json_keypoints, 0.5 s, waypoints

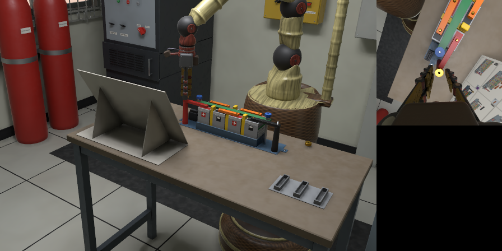R 432 -317 143, 0 -1 -100, 91 42 -1, 34. Base. Camera 1799 413 713, -80 -42 -42, -47 88 2
{"arm": {"points": [432.8, -315.7, 262.8, 407.9, -328.0, 143.1, 456.8, -305.5, 142.6]}, "base": [0.0, 0.0, 0.000]}

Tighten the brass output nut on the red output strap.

{"arm": {"points": [432.1, -316.3, 262.8, 415.8, -319.6, 142.8, 448.4, -315.1, 142.7]}, "base": [0.0, 0.1, 0.000]}
